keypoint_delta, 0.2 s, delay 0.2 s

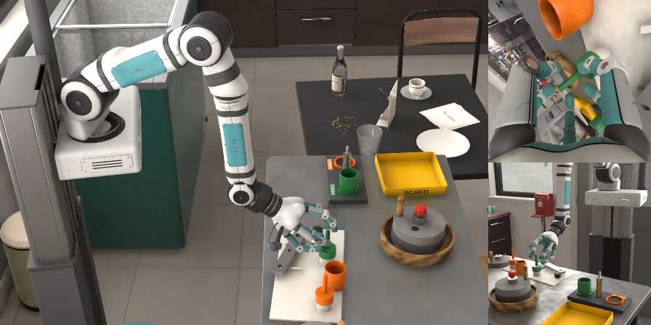R 156 1241 1455, 82 57 -8, -2 17 99, 52, tips 0 -34 147, 32 -10 147, 20 27 147, -20 27 147, -32 -10 147. Base. Camera 1340, -2 57 82, 100 4 0

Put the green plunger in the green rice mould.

R500500499499502513499498489t500511503i500500500m500500500r505493501l500500500 B500500500
